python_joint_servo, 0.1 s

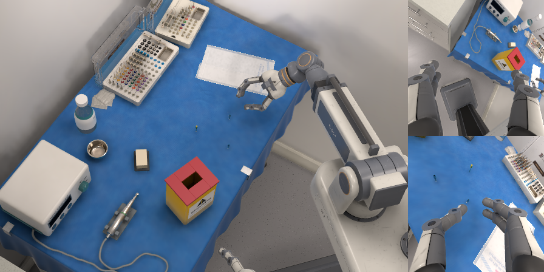R joints 91 77 17 48 -76 -36, 218 -623 96, 72 -11 -68, 23 -90 38, 27, tips 0 -25 146, 12 19 147, -12 19 147. L joints -10 116 14 22 -91 91, 510 -10 350, 32 -44 -84, -32 -88 35, 126, tips 0 75 145, 12 -74 147, -12 -74 147. Torso joints 701. Camera 734 295 1682, -19 -45 -87, -96 28 7
right.servo_j([1.591, 1.345, 0.017, 0.843, -1.326, -0.628])
right.gripper.move(0.027)
right.move_thumb(0.000, -0.025, 0.146)
right.move_index(0.012, 0.019, 0.147)
right.move_middle(-0.012, 0.019, 0.147)
left.servo_j([-0.182, 2.033, 0.014, 0.390, -1.592, 1.591])
left.gripper.move(0.126)
left.move_thumb(0.000, 0.075, 0.145)
left.move_index(0.012, -0.074, 0.147)
left.move_middle(-0.012, -0.074, 0.147)
torso.move(0.701)

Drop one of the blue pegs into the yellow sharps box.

right.servo_j([1.582, 1.304, 0.026, 0.849, -1.339, -0.745])
right.gripper.move(0.021)
right.move_thumb(0.000, -0.020, 0.146)
right.move_index(0.012, 0.018, 0.147)
right.move_middle(-0.012, 0.018, 0.147)
